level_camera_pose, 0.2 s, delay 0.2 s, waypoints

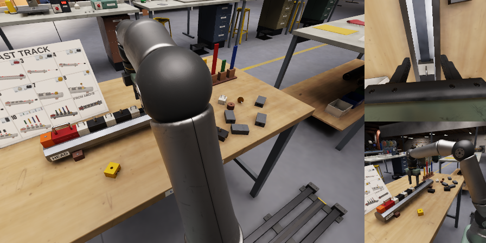R -149 368 541, 0 100 0, 50 0 -87, 60. Base. Head -30 41. Camera 1331, 0 66 76, 100 0 0
R463592385500600500550500413060 B500500500 E500500

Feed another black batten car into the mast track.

R489589385500600500520500402060
